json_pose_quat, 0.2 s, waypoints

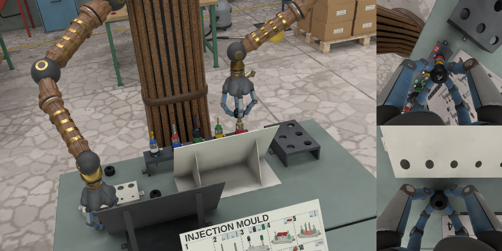R 681 -445 839, 0 0 -100, 70 71 0, 42, tips 0 -30 178, 30 0 178, 0 31 178, -31 0 178. L 414 200 1032, 0 0 -100, 20 98 0, 41, tips 0 31 178, 31 0 177, 0 -30 178, -30 1 177. Base. Camera 1786 -268 1884, -84 14 -53, 23 97 -10
{"right": {"position": [0.681, -0.445, 0.839], "rotation": [0.003, -0.381, -0.925, -0.001], "gripper": 0.042, "thumb": [0.000, -0.030, 0.178], "index": [0.030, 0.000, 0.178], "middle": [0.000, 0.031, 0.178], "ring": [-0.031, 0.000, 0.178]}, "left": {"position": [0.414, 0.200, 1.032], "rotation": [0.001, 0.102, 0.995, 0.001], "gripper": 0.041, "thumb": [0.000, 0.031, 0.178], "index": [0.031, 0.000, 0.177], "middle": [0.000, -0.030, 0.178], "ring": [-0.030, 0.001, 0.177]}, "base": [0.000, 0.000, 0.000]}

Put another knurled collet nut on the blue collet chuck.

{"right": {"position": [0.681, -0.445, 0.849], "gripper": 0.027, "thumb": [0.000, -0.015, 0.171], "index": [0.008, 0.000, 0.167], "middle": [0.000, 0.010, 0.168], "ring": [-0.008, 0.000, 0.166]}, "left": {"position": [0.414, 0.200, 1.033], "gripper": 0.027, "thumb": [0.000, 0.013, 0.169], "index": [0.003, 0.000, 0.162], "middle": [0.002, -0.004, 0.164], "ring": [-0.007, 0.001, 0.165]}}
